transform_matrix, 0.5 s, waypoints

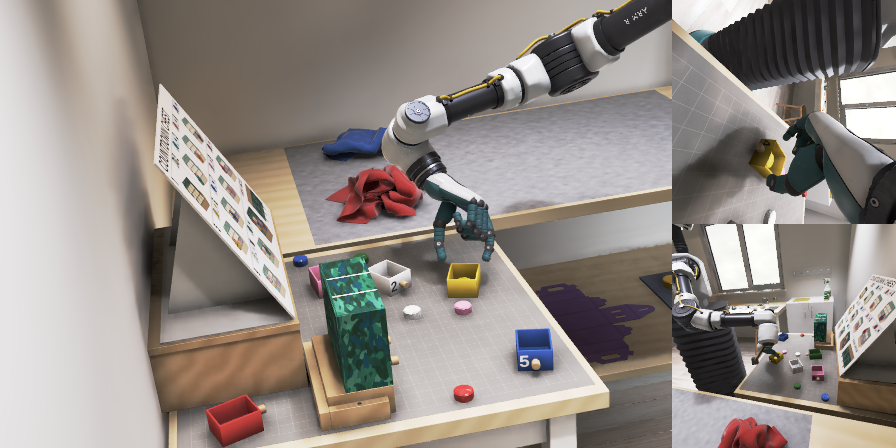R 349 -465 54, 47 32 -82, -57 82 0, 39, tips 15 9 124, 15 84 126, 6 43 74, -10 40 66, -21 39 60. Base. Camera 1444 540 772, -58 -71 -40, -74 67 -11
matrix: -0.677 -0.569 0.466 0.349 -0.470 0.822 0.320 -0.465 -0.566 -0.002 -0.825 0.054; gripper: 0.039; thumb: 0.015 0.009 0.124; index: 0.015 0.084 0.126; middle: 0.006 0.043 0.074; ring: -0.010 0.040 0.066; little: -0.021 0.039 0.060
base: 0.000 0.000 0.000

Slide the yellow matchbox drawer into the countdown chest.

matrix: -0.680 -0.568 0.464 0.349 -0.472 0.823 0.316 -0.465 -0.561 -0.004 -0.828 0.026; thumb: 0.015 0.010 0.124; little: -0.022 0.039 0.060
base: 0.000 -0.001 0.001
